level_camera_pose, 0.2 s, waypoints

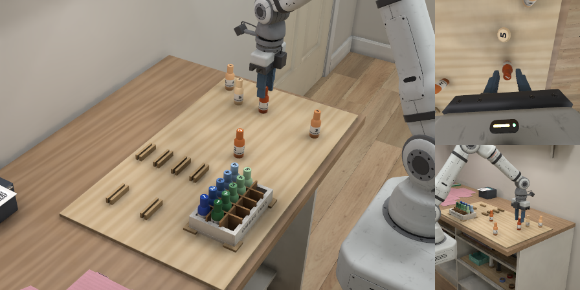R 149 818 1416, 0 100 -1, 51 0 86, 36. Camera 894, 2 58 82, 100 -3 0
R537704604500600499551500586036

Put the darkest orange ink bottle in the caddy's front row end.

R537704604500600500551500586001
